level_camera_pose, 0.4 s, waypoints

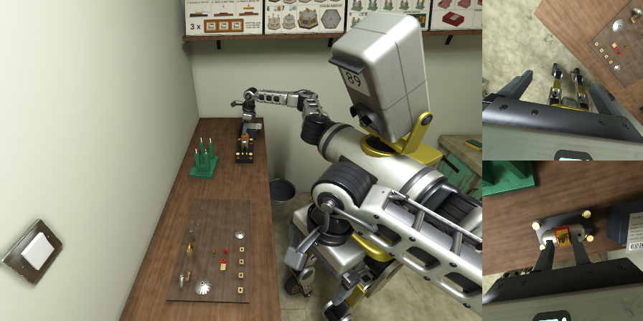R 2 642 1130, -18 98 1, 6 0 100, 34. L 129 430 221, 0 100 0, -47 0 88, 110. Base. Camera 809, -2 61 80, 100 3 0
R501661533482598501506500600034 L532608305500600500453500588110 B500500500

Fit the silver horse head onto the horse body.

R497654518481598499494500600034
